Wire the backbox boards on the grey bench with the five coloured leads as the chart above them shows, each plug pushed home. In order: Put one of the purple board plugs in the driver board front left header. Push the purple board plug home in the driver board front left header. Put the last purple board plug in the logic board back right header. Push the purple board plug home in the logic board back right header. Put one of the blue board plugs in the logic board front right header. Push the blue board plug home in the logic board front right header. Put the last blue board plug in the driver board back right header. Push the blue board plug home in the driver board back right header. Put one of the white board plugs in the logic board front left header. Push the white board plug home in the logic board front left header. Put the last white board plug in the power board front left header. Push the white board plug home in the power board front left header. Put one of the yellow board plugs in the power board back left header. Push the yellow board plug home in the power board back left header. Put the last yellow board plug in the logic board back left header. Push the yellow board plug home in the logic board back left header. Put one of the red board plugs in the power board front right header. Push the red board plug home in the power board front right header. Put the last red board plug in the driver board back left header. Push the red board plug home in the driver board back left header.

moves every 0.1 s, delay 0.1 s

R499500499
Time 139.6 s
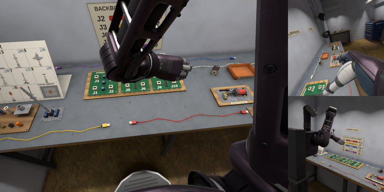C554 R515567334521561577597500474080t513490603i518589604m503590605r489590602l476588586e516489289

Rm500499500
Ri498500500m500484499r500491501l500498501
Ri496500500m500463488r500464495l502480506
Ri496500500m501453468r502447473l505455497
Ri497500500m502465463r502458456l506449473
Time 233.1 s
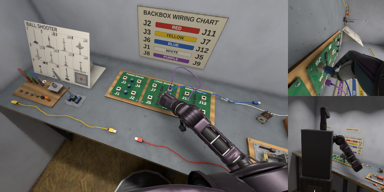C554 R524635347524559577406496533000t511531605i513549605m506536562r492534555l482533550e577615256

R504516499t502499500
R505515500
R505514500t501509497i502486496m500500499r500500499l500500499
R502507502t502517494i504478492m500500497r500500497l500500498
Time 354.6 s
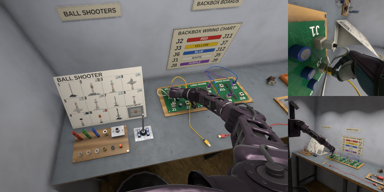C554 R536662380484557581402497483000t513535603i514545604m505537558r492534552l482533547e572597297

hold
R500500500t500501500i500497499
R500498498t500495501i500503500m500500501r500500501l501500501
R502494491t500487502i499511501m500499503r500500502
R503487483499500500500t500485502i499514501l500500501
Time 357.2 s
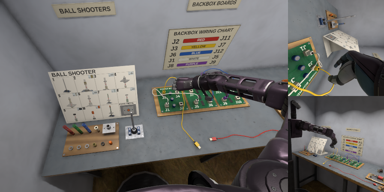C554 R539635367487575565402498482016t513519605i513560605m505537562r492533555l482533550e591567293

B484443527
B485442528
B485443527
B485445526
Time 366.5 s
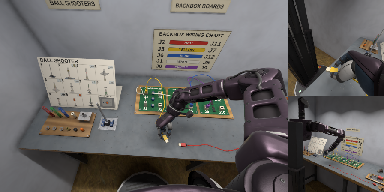C554 R519648307513586451402502478004t513529604i515552606m505538552r492535547l482535543e576566310

R505479524518504503500
R507487526519504503500t505522491r499501500
R509492527519504503500
R509495528518504503500
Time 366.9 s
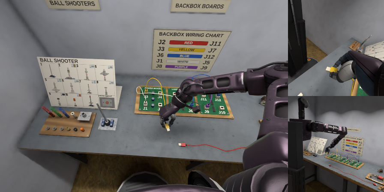C554 R521642317507596471401503483004t515529604i515552606m505538552r491536547l482535543e582560306

R510494529518504503500
R510493530519504503500
R510492530519504503500
R511492530519504502500
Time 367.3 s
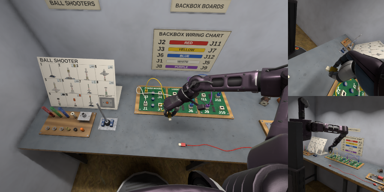C554 R525640329502600496401502490004t516529604i515552606m505538552r491536547l481536543e587558302

R511493531519505502500
R511494532519504503500t501522491i502478490
R511495533520504503500
R512497534519504503500
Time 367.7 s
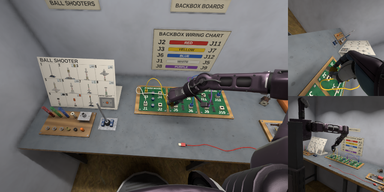C554 R531637345499597525400500496004t516529604i514552605m505538552r491536547l481536543e592558297

R512499535519505503500
R511501534519504503500
R511503535520504503500
R512502534519504503500
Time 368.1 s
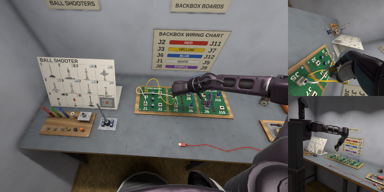C554 R535637358498588547400497501004t516529604i514552605m506538552r491536547l481536543e592561295

R513502533519504503500
R513502532520504503500
R513504530519504502500t500522491
R512512526518504502500
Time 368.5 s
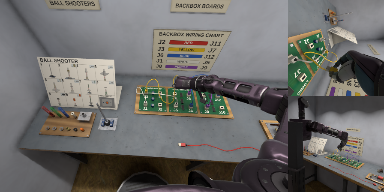C554 R541638372497573568400492505004t516529604i514552605m506538552r491536547l481536543e592572292

R510521521516504502500
R507528512512503502500
R503528504507502501500
R499528500504501500500
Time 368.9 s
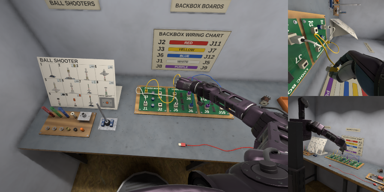C554 R545648380499559581401488508004t515529604i514552605m506538552r491536547l481536543e584593287

R498528499503501500500
R498527499
R499524499502500500500
R499515499
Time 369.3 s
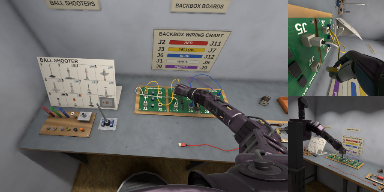C554 R546657380500557582401488508004t515529604i514552605m506538552r491536547l481536543e579601286

hold
R499500499
R499499500
Rt500521491
hold
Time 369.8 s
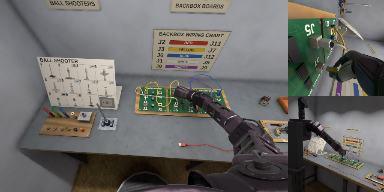C554 R545660380500556583401487508004t515529604i514552605m506538552r491536547l481536543e575604286

hold
hold
hold
hold
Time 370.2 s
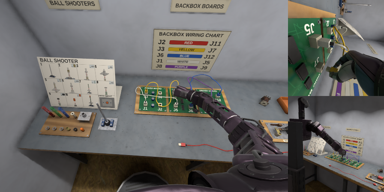C554 R545660380500556583401487508004t515529604i514552605m506538552r491536547l481536543e575604286

hold
R499499499501499498500
R499500499501497495500
R498501499501496493500
R498502499500496493500
R498502499500497495500
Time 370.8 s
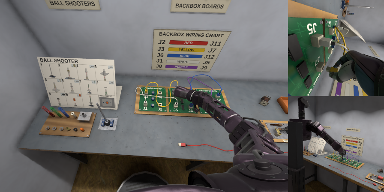C554 R545660380500555583400493505004t515529604i514552605m506538552r491536547l481536543e576603287

R499501500500498497500
R499502499
R499502499
R499503499
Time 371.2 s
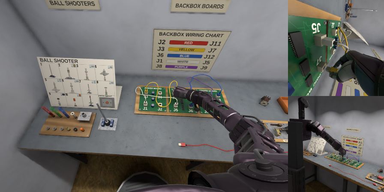C554 R545661380500555583400498502004t515529604i514552605m506538552r491536547l481536543e576602288

R499503499
R499503499500501500500
R499502499500504500500
R499502499500502500500
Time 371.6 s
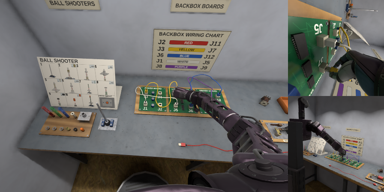C554 R545663380501556583400498503004t515529604i514552605m506538552r491536547l481536543e575603288

R499502499500496500500
R500501500500496500500
R499502500500504500500
R499502499
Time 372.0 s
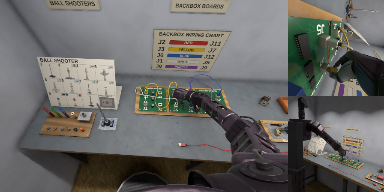C554 R545664380500556583400497501004t514529604i514552605m506538552r491536547l481536543e574604288

R500503499500498500500
R501503500
R500504500500501499500
R500505500
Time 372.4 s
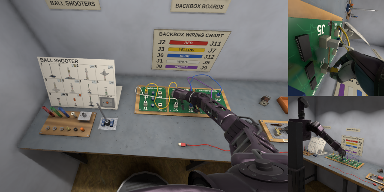C554 R545664380500555583400497502004t513529604i514552605m506538552r491536547l481536543e573604289

R501505499500500499500
R502506500500498500500
R501507500
R500500501t505519493i503476490
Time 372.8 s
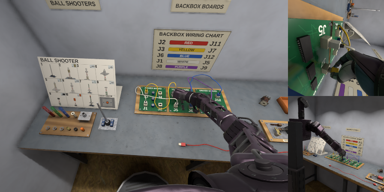C554 R545665380501555584400497503003t512530604i514553605m506538552r491536547l481536543e572605289

hold
hold
hold
R500502499
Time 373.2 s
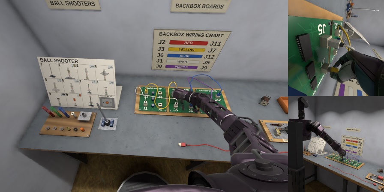C554 R545664380500555583400497502004t513529604i515553605m506538552r491536547l481536543e573604289

hold
hold
R500502499500502499500t504521492
R500503499500505499500
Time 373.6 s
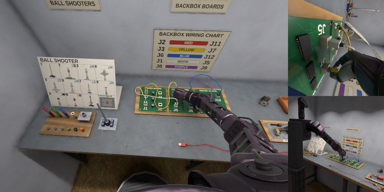C554 R545664380501555584400497503004t513529604i515552605m506538552r491536547l481536543e573604288

R501503499499501499500
R502504500499493500500
R502505500500496500500
R500506500500506500500
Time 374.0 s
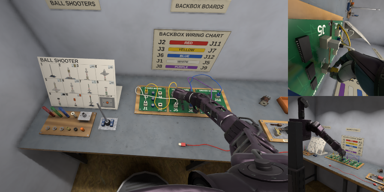C554 R545665380500555583400497502003t513529604i515553606m506538552r491536547l481536543e573604289

R500506499499505499500
R502507500499497499500
R502506501
R501507500500499499500
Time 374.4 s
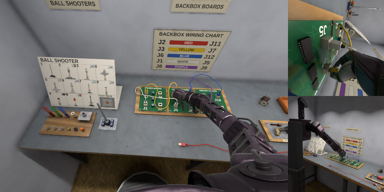C554 R545665380501555583400497503003t513529604i514553606m506538552r491536547l481536543e572605289

R501507499
R502508500t506520492
R502508500499501499500
R499501501500500500500
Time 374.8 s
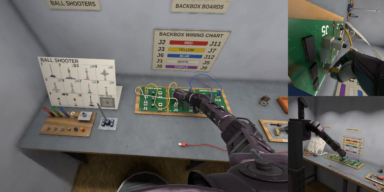C554 R546666381500555584400497502003t512530604i514553606m506538552r491536547l481536543e571605290

R500500500499500499500
R500501501
hold
R500502500500500500500
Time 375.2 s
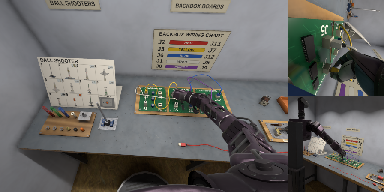C554 R545665380501555584400497503003t514529604i515553606m506538552r491536547l481536543e572605289

hold
R499500500
hold
hold
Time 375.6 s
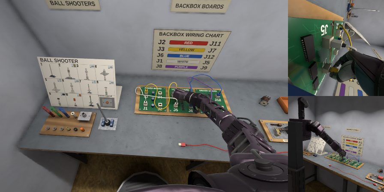C554 R545665380500555584400497503004t514529604i515553606m506538552r491536547l481536543e572605289

hold
R499500500
hold
hold
hold
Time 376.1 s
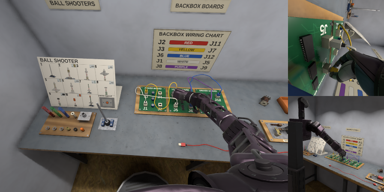C554 R545665380501555584400497503004t515529605i515553606m506538552r491536547l481536543e572605289

Rt504520492
Rt502510497i500489496
Rt500499500i500501500
Rt500498500i500502500
Rt500496500i501504500
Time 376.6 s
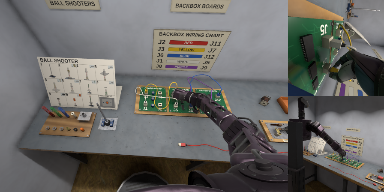C554 R545665380501555583400497503007t514527605i515554606m506538552r491536547l481536543e572605289

Rt500494500i500505500m500499503r500499502l500499502
Rt499494500i499504500m500498506r500499503
Rt498497500i498500500m500498506r501498504l501498504
Rm500500505r500499505
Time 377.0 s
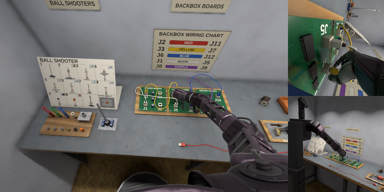C554 R545665380501555583400497503014t514521605i514559606m506536557r491535549l481534545e572605288

R499496499m500500504r500500503l500500502
R499493499500501499500m500501503r500500503l500500501
R499489499500502498500m500500502l500500501
R499485499499503498500r500500502l500500501
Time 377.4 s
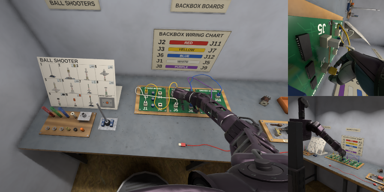C554 R545664380502555583400498503013t513521605i513557606m506536561r492534554l482534548e573604288

R499486499500503499500l500500501
Rr500500501l500500501
hold
hold
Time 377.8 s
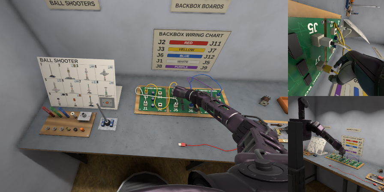C554 R545660380505555583400499507013t513521605i513557606m506536562r492534555l481533549e577601287

Rt500502500i500498500l501499501
R499498499500499500500t500506500i500494500
R498497498
Rt500506500i500494500
hold
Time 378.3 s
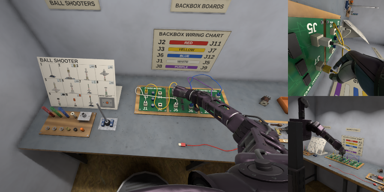C554 R545659380504555583400499506005t513526605i513552606m506536562r492534555l482533550e578601287

Rt500507498i501492498
R499501500t500502499i500498499
Rt500501500
R499501499i500500501
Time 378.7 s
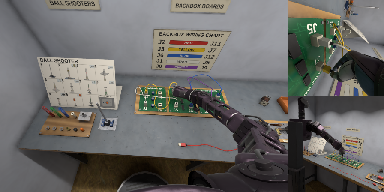C554 R545660380504555583400499506000t512531604i514547605m506536562r492534555l482533550e578601287

R499501499t501506498i501493498m500500499r500500499l500500499
R499502499t501508497i502491497m500500498r500500497l500500498
R501504499t500499500i500502500m500500501r500500501l500500501
R502507499t500499501r500500501l500500501
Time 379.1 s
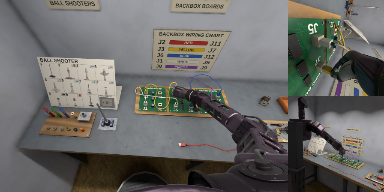C554 R545660380504555583400499506000t512532604i514546605m506536561r492534554l482533549e577602287

R503510499500500499500i499504501
R503513499
R504516499
R505516500i500497500
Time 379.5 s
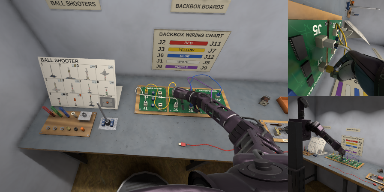C554 R546662381504554584400499505001t512531605i513553606m506536563r492534555l482532550e576604288

R505516500i501495500
R505515500i501493499
R502510501i501490498
R498505502i502489497
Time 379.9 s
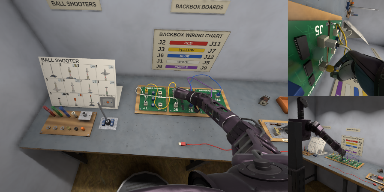C553 R547662381503553584400498505002t512531605i512555607m506536563r492534555l482532550e576604289

R496503502i502488497
R497501502i502489497
R498501501i502490497
hold
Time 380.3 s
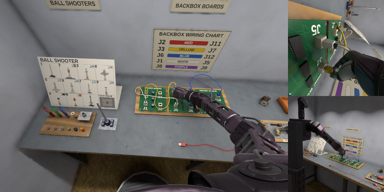C554 R545661380504555584400499505001t512529605i513548606m506536563r492534555l482532550e576602287

hold
Rt501503499
hold
R501503500t501504498
R503503500
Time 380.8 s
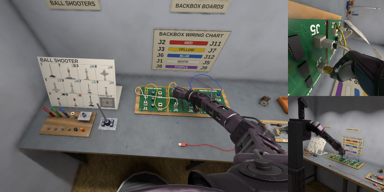C554 R545661380504555584400499505001t512529605i513547605m506536563r492534555l482532550e576602287

R504505500t501504499
R505509499
R505513499t501503500
R506516499
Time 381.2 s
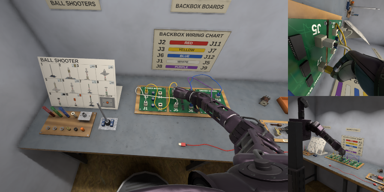C554 R546662380504554584400499505000t512532604i513548605m506536563r492534555l482532550e576603288

R506517500t502501500
hold
hold
Rt503499501
Ri502489497
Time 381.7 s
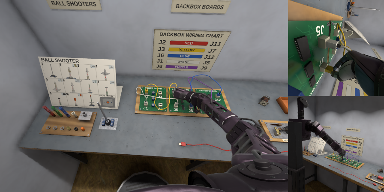C553 R547663381503554584400498505000t512533604i513550606m506536563r492534555l482532550e575604289

R504511501t503498501i502489496
R503507502
R501502502t504497501i502488496
R499499502i502488496
R497498502i502488496
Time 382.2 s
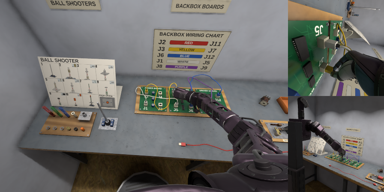C554 R546662380504555584400499505000t512532605i513549605m506536563r492534555l482532550e576603288

R498498501t503498500
hold
Rt502500499
Ri501493497
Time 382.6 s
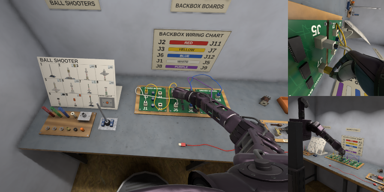C554 R545662380504555583400499505000t514529605i514545605m506536563r492534555l482532550e576602287

Rt501502500
Ri501494498
Re503493505
Rt500503499i501495498e505489509
Re505487510
Rt500503499i501497499e503489509
